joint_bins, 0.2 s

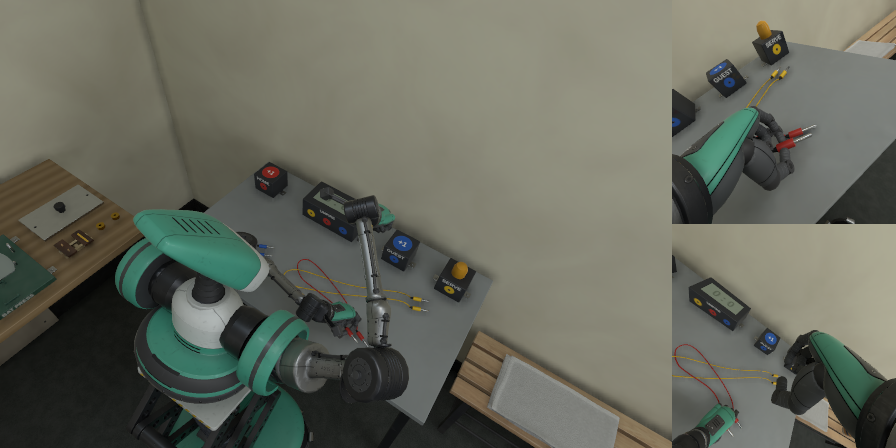R joints 18 128 37 111 119 -78 39, 435 -239 407, 0 0 -100, 100 0 0, 12, tips 17 28 106, 18 66 108, 6 44 74, -10 40 66, -21 39 60. L joints 77 -11 -87 100 27 -86 91, 337 -278 39, -6 -26 -96, -94 33 -3, 1, tips 18 -35 106, 19 -58 108, 6 -45 63, -10 -41 56, -22 -41 51. Torso joints 162. Base. Camera -223 -483 1230, 58 30 -75, 53 -84 7

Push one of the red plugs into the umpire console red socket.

128 128 128 128 128 128 128 32 128 128 128 128 128 128 128 128 128 128 128 128 128 128 128 143 137 132 132 147 111 157 0 128 128 128 128 128 128 128 128 128 128 127 127 128 128 128 128 128 128 128
